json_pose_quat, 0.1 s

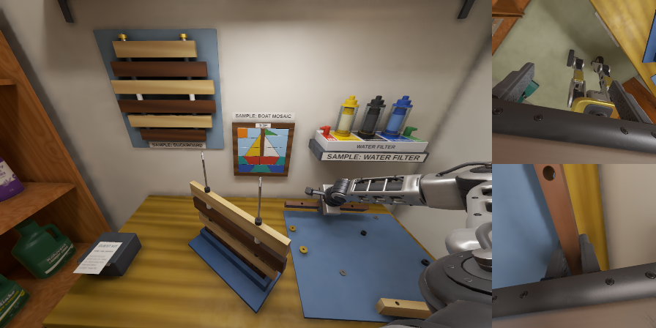R 416 -609 72, 46 -32 -83, 67 -49 56, 18. L 330 219 446, 0 0 -100, 0 -100 0, 110. Base. Head -32 29. Camera 117 -48 579, 74 -47 -48, -53 -85 0
{"right": {"position": [0.416, -0.609, 0.072], "rotation": [0.260, 0.852, 0.433, 0.138], "gripper": 0.018}, "left": {"position": [0.330, 0.219, 0.446], "rotation": [0.000, 1.000, 0.001, 0.000], "gripper": 0.110}, "base": [0.000, 0.000, 0.000], "head": [-0.560, 0.500]}

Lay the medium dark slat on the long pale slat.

{"right": {"position": [0.418, -0.607, 0.102], "rotation": [0.281, 0.846, 0.426, 0.153], "gripper": 0.000}}
